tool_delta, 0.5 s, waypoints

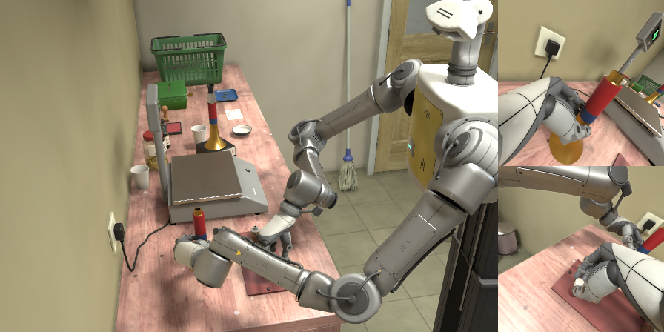R 47 886 1019, 9 97 -21, -92 0 -39, 15, tips 16 36 135, 26 66 136, 7 68 135, -11 43 72. L -174 853 1092, 22 46 86, 97 0 -25, 24, tips 14 -25 134, 25 -64 136, 7 -66 135, -11 -64 132. Base. Camera 941, -2 49 87, 100 4 0

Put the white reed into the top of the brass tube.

R500500500500500501485t501513496i499494498m500495498r500500497 L499500500500501500486t503469490i497516494m500508497r500506498 B500500500
